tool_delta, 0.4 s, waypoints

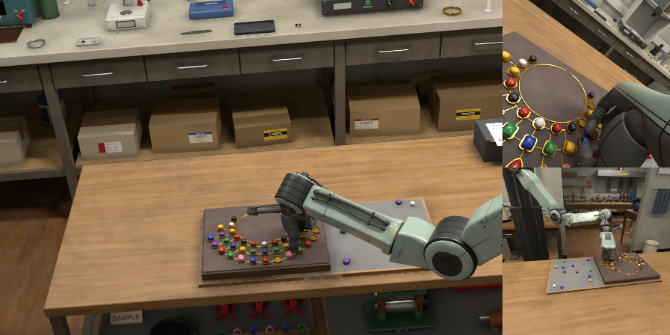R 21 1171 1425, 0 100 0, 13 0 99, 4, tips 23 39 129, 24 72 131, 8 53 80, -14 51 71. Camera 1216, -4 56 83, 100 7 0

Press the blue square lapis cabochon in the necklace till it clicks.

R499500493500500500496t499505500i500496499m500500509r500498509
